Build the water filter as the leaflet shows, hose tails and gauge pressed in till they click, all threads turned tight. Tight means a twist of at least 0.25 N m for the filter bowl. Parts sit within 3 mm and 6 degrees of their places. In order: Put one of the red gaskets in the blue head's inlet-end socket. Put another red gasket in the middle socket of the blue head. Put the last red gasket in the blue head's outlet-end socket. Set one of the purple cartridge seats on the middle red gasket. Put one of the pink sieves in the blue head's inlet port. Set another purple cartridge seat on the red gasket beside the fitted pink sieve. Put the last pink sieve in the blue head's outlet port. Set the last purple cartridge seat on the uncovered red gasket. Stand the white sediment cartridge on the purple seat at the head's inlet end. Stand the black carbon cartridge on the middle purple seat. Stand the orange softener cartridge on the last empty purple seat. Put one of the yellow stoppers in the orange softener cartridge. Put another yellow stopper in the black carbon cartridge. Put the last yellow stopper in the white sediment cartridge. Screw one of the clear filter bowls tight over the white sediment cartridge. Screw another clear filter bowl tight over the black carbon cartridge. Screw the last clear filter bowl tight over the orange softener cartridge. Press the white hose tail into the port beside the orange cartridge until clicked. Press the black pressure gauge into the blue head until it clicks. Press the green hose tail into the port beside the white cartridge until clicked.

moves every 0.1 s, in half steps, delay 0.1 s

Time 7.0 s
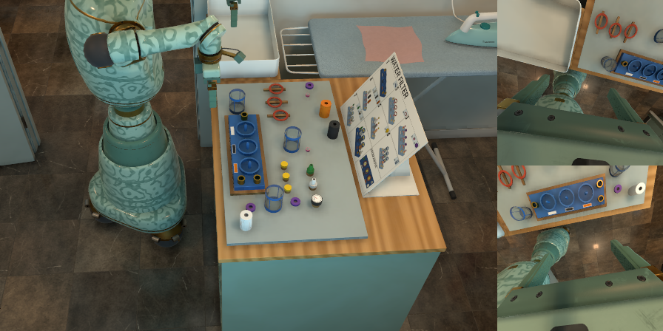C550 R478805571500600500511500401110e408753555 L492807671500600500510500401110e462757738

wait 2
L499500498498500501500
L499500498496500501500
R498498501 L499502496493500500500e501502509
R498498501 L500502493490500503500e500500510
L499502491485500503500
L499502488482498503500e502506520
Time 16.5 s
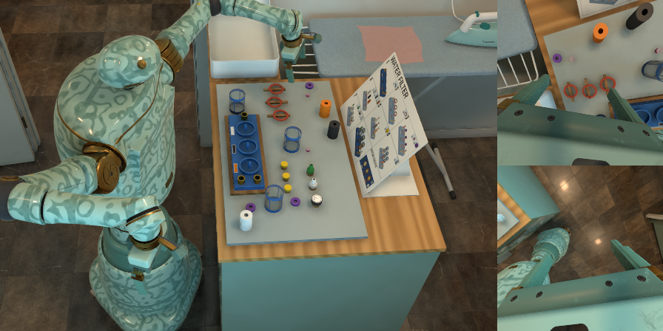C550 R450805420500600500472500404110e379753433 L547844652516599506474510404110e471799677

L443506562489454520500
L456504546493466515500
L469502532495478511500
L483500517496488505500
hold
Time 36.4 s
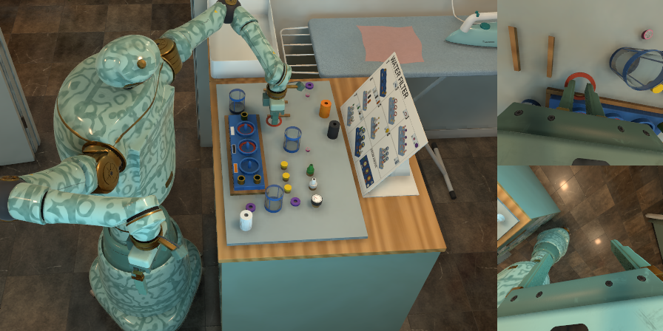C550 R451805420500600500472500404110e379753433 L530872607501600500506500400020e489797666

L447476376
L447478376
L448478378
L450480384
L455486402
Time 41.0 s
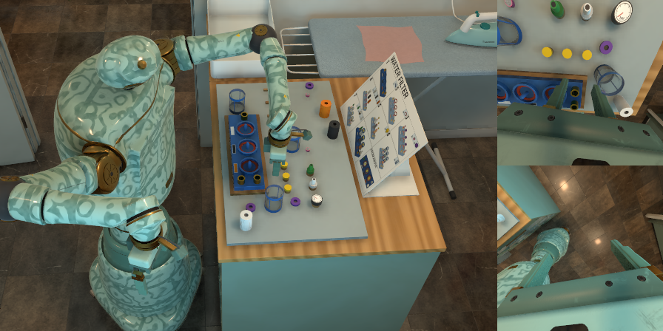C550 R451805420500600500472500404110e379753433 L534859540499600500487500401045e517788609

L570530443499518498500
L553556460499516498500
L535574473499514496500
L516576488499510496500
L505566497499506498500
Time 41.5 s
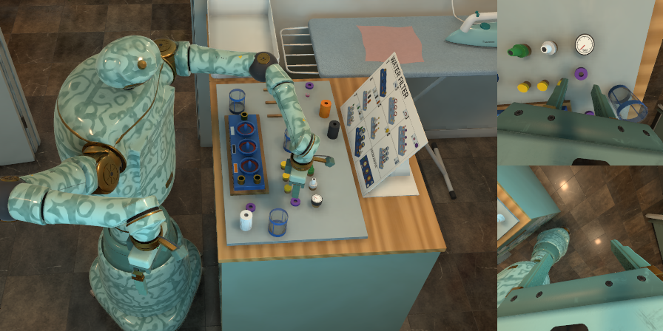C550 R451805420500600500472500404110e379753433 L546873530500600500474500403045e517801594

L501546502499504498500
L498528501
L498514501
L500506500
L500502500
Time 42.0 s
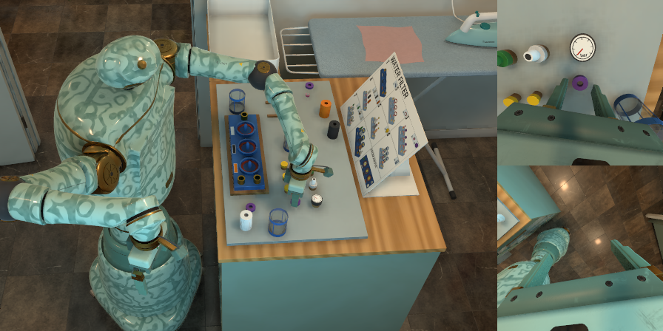C550 R451805420500600500472500404110e379753433 L547880530500600499472499404045e517806594

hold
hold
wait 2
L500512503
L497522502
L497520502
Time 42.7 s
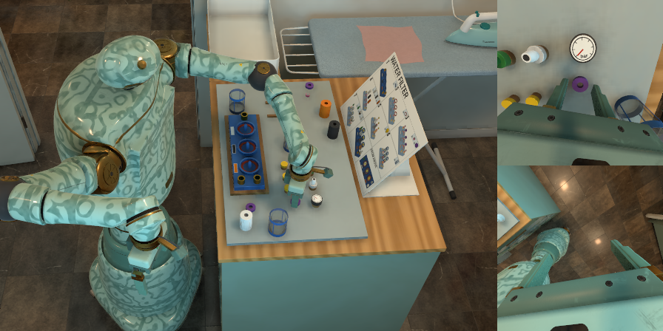C550 R451805420500600500472500404110e379753433 L546882530500600500472500404045e517807594

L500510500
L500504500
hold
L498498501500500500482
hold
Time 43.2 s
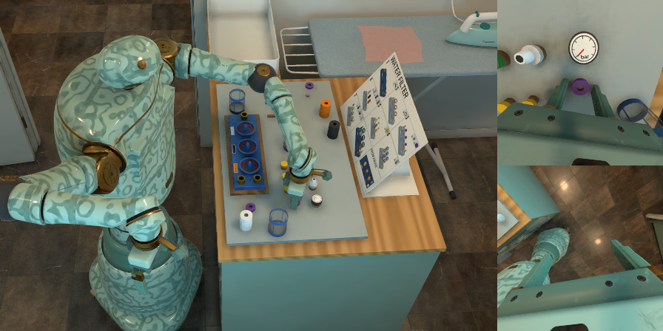C550 R451805420500600500472500404110e379753433 L546884530500600499472500404039e517808594

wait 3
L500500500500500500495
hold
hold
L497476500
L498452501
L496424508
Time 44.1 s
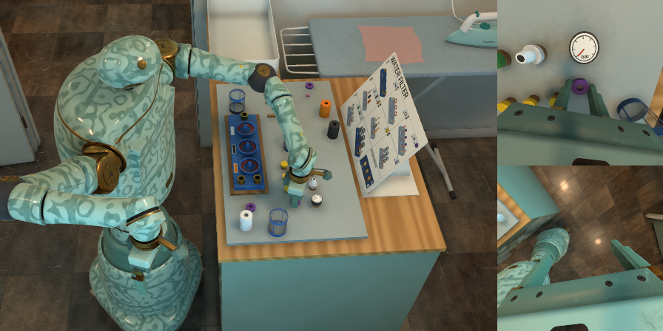C550 R451805420500600500472500404110e379753433 L546881530500600499472500404031e517805595

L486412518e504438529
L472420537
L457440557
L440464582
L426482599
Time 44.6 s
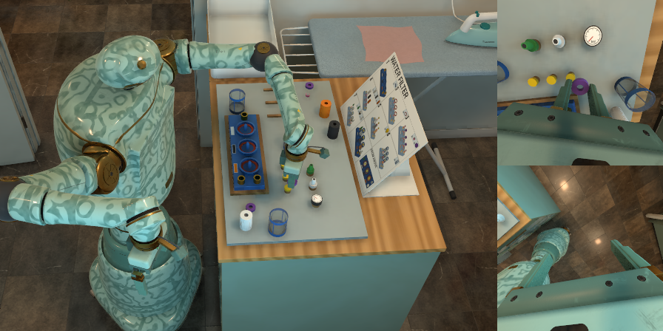C550 R451805420500600500472500404110e379753433 L539862539501600499472500404031e517792611

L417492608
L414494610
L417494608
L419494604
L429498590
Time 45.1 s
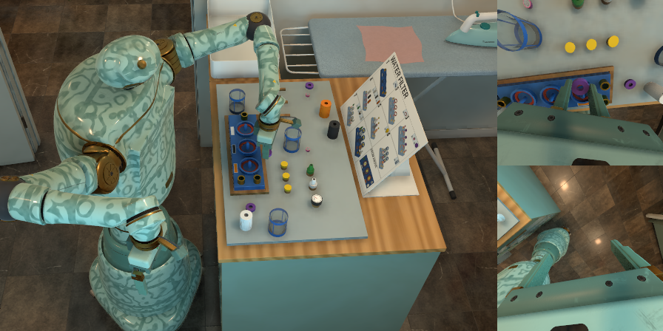C550 R451805420500600500472500404110e379753433 L519860567501600499472499404031e508788641

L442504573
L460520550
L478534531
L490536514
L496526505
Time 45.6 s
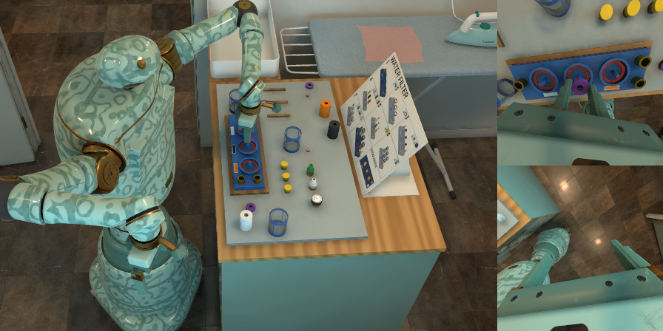C550 R450805420500600500472500404110e379753433 L508865582501600500472500404031e502793652

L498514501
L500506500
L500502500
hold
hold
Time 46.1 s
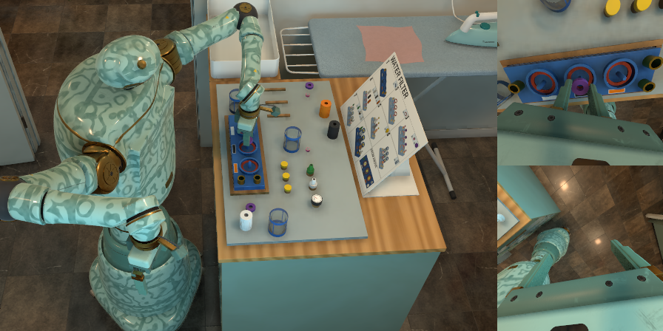C550 R451805420500600500472500404110e379753433 L508868582500600500472500404031e502794652

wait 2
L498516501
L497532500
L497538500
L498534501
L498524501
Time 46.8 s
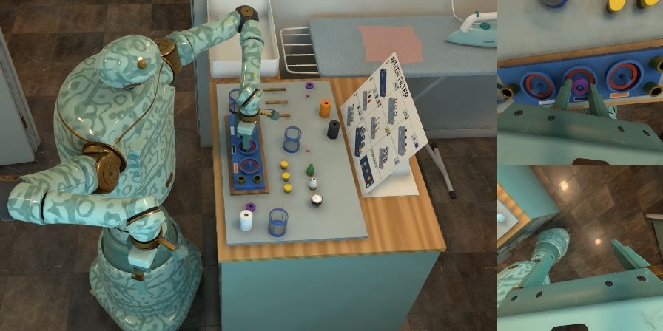C550 R451805420500600500472500404110e379753433 L508874582500600500472500404031e503798651

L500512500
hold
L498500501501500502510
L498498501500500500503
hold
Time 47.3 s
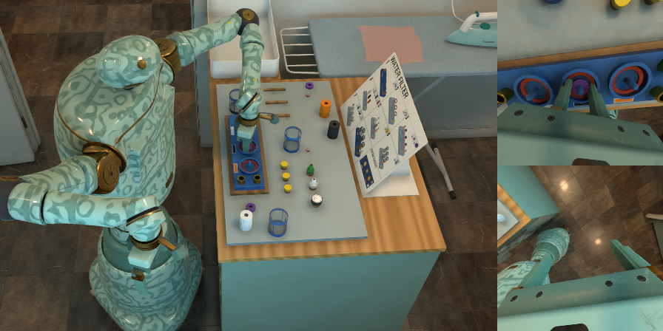C550 R451805420500600500472500404110e379753433 L508877582500600500472500404036e503799651

hold
hold
L500500500
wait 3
L500478500
L500456500
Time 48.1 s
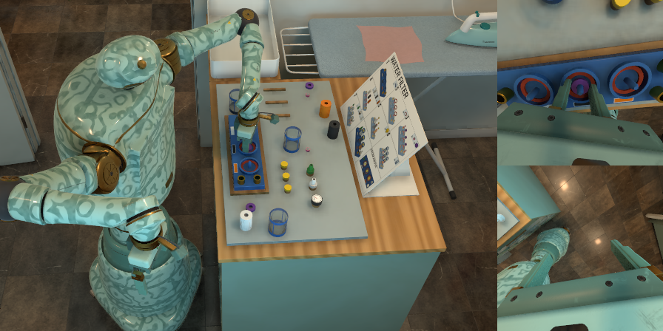C550 R451805420500600500472500404110e379753433 L507876582500600500472500404034e503798651

L503446505
L510448515501500502494
L525466536501502502500
L543490558500504500500
L561506579500508500500
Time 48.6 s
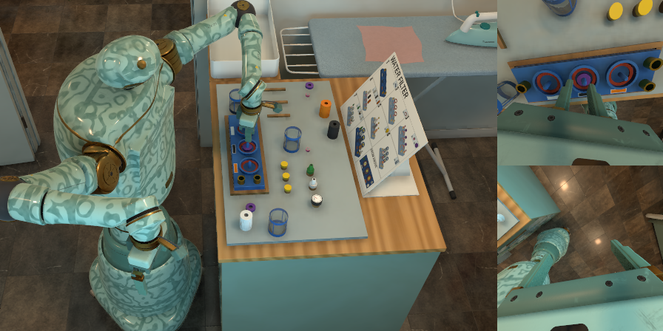C550 R450805420500600500472500404110e379753433 L512865587500600500471500404028e497794658

L573512596500510500500
L578512604500510500500
L579512605500512500500
L581514607502512499500
L581514607502512499500
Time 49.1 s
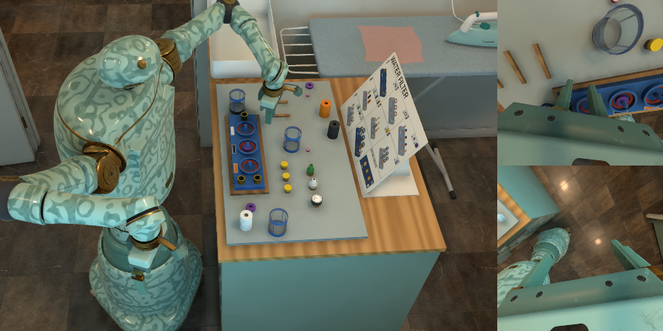C550 R450805420500600500472500404110e379753433 L531868612499600499462499407028e486799668

L581514607502512499500
L581512604502512499500e508500494
L581512604502512499500
L580510603502510499500
L572512591503508498500
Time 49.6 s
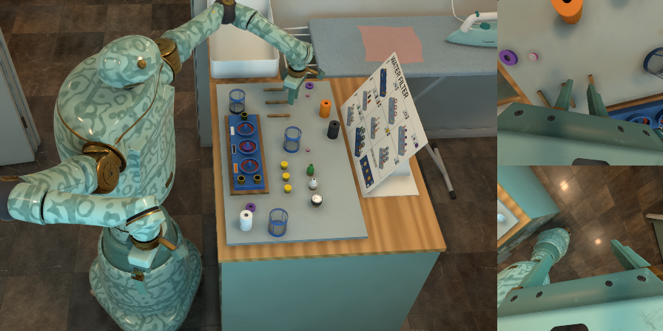C550 R451805420500600500472500404110e379753433 L553871640499600499453498412028e489800666

L563514578503508498500
L545524556
L527532535502504499500
L513530515
L505522504
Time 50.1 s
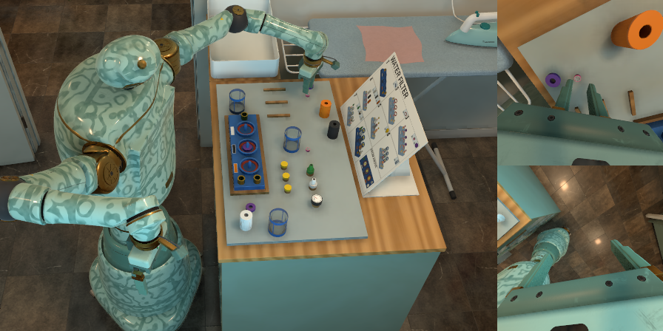C550 R451805420500600500472500404110e379753433 L565878656499600499448499415028e496804660

L502514499
hold
hold
L500500500
L500500500
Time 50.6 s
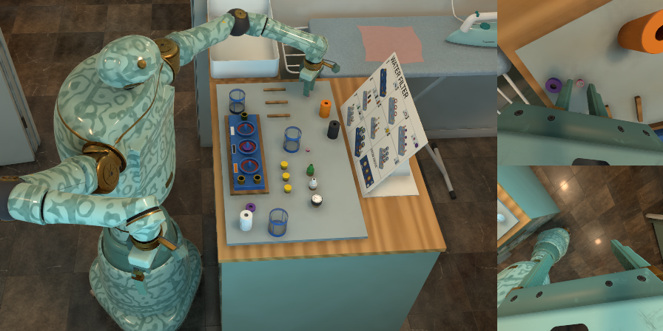C550 R451805420500600500472500404110e379753433 L566880656500600500448500415028e496805659

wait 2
L499512498
L499522498
L500520500
L500510500
hold
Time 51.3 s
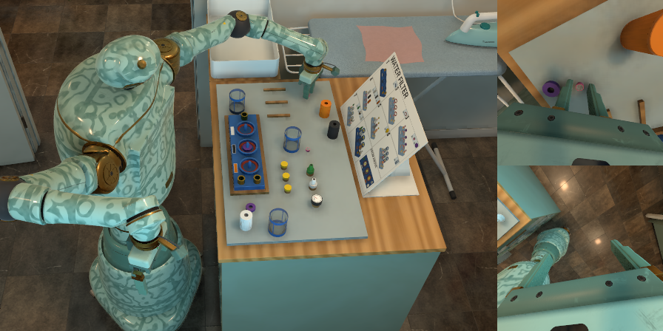C550 R451805420500600500472500404110e379753433 L566884655499600500448500415028e497807658

hold
L498500501500500500484
hold
hold
L500498500
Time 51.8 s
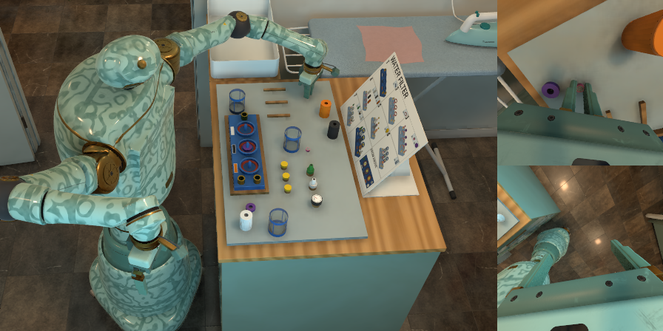C550 R451805420500600500472500404110e379753433 L566884655499600500448500415014e497807658

hold
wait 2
L497480500
L491462494
L473458482e474474528
L451464469e459472539
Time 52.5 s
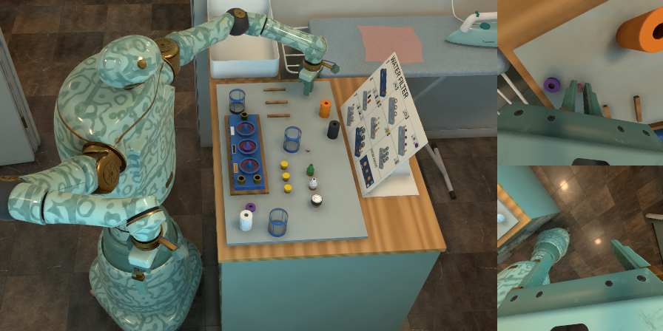C550 R451805420500600500472500404110e379753433 L564879654500600500448500415014e496805660

L423470454500500500500
L403472439
L393472431
L389472429498500501500
L388472428
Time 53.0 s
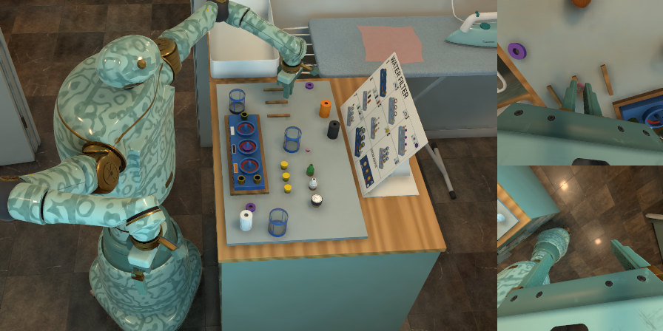C550 R450805420500600500472500404110e379753433 L539870639501600500448501415014e477801674

L389472429498500501500
L390472431
L398474435
L413480446
L431492458
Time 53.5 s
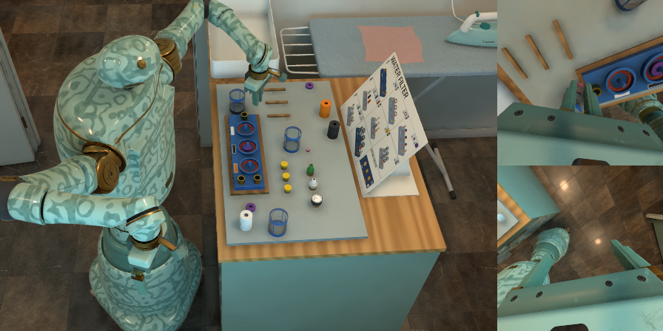C550 R450805420500600500472500404110e379753433 L512864622501600500448501415014e466802679

L453512472
L473530482
L487532492
L496524498
L500514500
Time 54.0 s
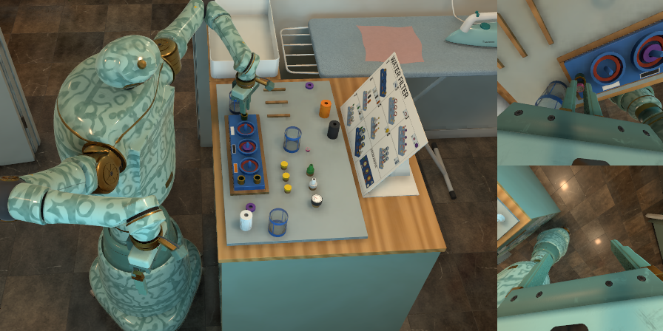C550 R451805420500600500472500404110e379753433 L505869618500600500448500415014e467803679

L500506500
L500502500
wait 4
L498500501
L498504501
L497508500
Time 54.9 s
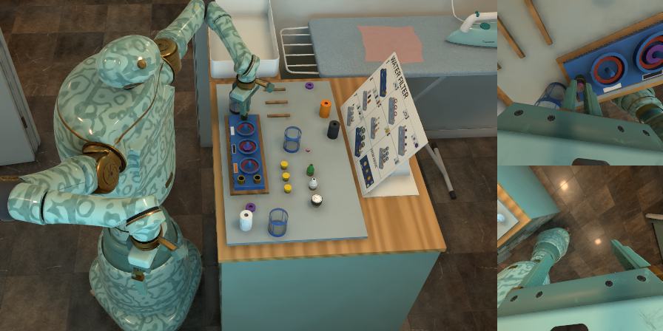C550 R451805420500600500472500404110e379753433 L505871618500600500448500415014e467803679

L499510498
L500510500
hold
L498502501
hold
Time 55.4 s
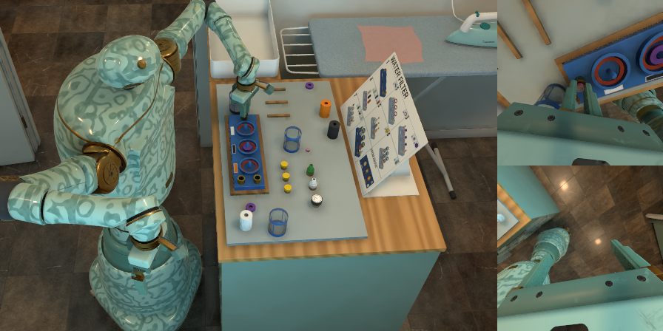C550 R451805420500600500472500404110e379753433 L505873618500600500448500415014e467803678

hold
L500500500500500500506
hold
hold
hold
hold
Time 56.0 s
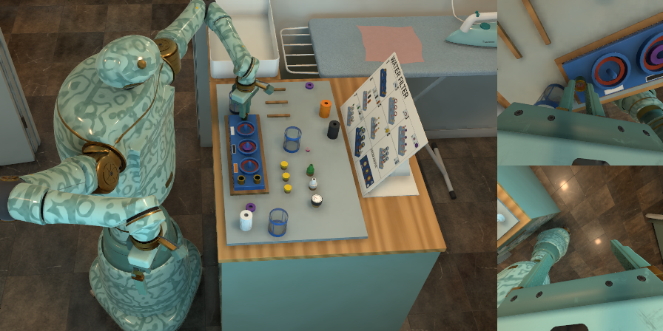C550 R451805420500600500472500404110e379753433 L505873618500600500448500415020e467803678

hold
L501480502
L507464507500502500525
L525468522500504500500
L545484536500508500500
L572498557500512500500
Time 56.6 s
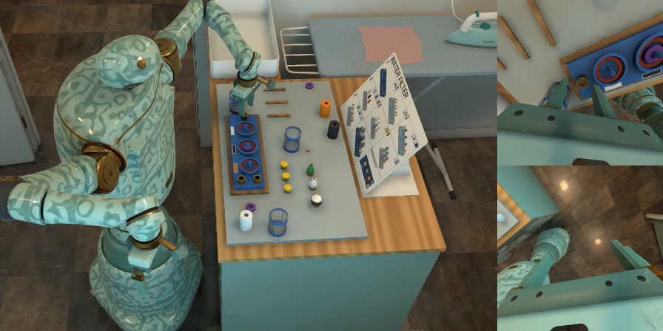C550 R450805420500600500472500404110e379753433 L509867621500600500446500416045e466802679

L592508575500516500500
L602512585502520499500
L605514590502522499500
L605514590502524499500
L607514589502526499500e554492476
